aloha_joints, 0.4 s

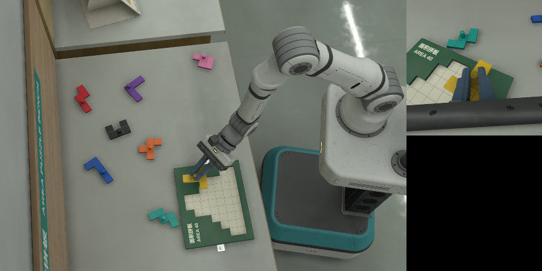R joints -17 44 129 146 48 5, 550 251 82, 53 60 -60, 75 -66 0, 11. Torso joints 588. Base. Camera 540 852 1676, 0 -42 -91, -99 -13 6
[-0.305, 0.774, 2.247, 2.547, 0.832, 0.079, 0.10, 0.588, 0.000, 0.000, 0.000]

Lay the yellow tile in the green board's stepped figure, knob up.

[-0.397, 0.822, 2.210, 2.589, 0.839, 0.067, 0.06, 0.588, 0.000, 0.000, 0.000]
